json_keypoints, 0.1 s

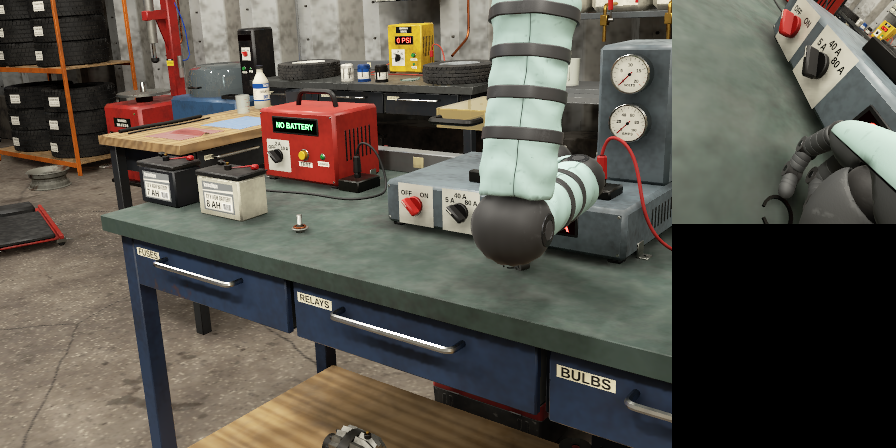R 182 -236 -3, 1 -1 -100, 77 -64 1, 12, tips 15 27 108, 22 63 109, 5 44 70, -11 40 61, -27 38 56. Base. Camera -471 922 475, 65 -70 -28, -74 -67 -6
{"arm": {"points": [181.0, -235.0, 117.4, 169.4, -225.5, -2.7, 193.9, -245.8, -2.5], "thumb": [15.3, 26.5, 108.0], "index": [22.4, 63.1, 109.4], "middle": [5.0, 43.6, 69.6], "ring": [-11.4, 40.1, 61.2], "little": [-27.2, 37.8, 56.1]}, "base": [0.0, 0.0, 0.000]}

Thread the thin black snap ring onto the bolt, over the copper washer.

{"arm": {"points": [181.2, -234.4, 116.1, 174.0, -228.4, -4.0, 189.4, -241.2, -3.9], "thumb": [16.2, 30.9, 106.9], "index": [22.3, 58.7, 108.2], "middle": [5.0, 43.6, 66.6], "ring": [-11.4, 40.6, 58.8], "little": [-27.1, 37.8, 54.6]}, "base": [-0.1, 0.0, 0.000]}
